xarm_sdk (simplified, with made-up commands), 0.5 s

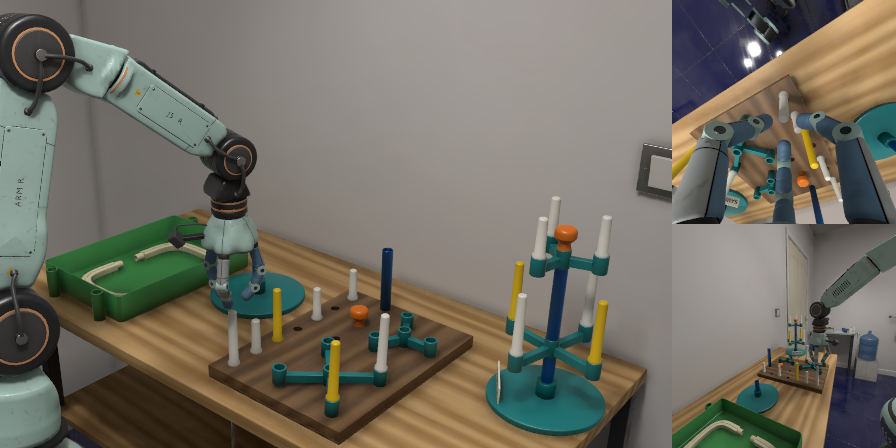R 284 -202 162, 0 0 -100, 99 13 0, 32, tips 0 -23 146, 21 12 147, -21 12 147. Base. Camera -902 -734 821, 89 26 -38, 29 -96 2
arm.set_servo_cartesian([283.6, -201.9, 162.0, 179.9, -0.3, 97.6])
arm.set_gripper_position(192)
arm.move_thumb(0.0, -23.5, 146.3)
arm.move_index(21.2, 12.4, 146.8)
arm.move_middle(-20.8, 12.2, 147.0)
base.move(0.0, 0.0, 0.0)

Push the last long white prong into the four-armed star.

arm.set_servo_cartesian([283.6, -201.5, 148.8, 179.6, -0.5, 97.6])
arm.set_gripper_position(157)
arm.move_thumb(0.0, -19.5, 147.3)
arm.move_index(16.2, 9.4, 146.8)
arm.move_middle(-15.8, 9.2, 147.0)
base.move(-0.2, 0.0, 0.0)
